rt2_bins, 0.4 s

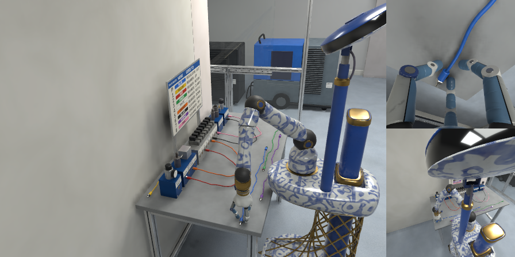R 298 316 835, -1 0 -100, -100 -8 1, 34, tips 0 -25 147, 22 12 147, -21 13 147. Base. Camera 26 1469 1928, 36 -82 -45, -93 -37 -7

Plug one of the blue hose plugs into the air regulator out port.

0 129 133 131 128 128 133 194 128 129 128 128 128 128 128 128 128 128 128 128
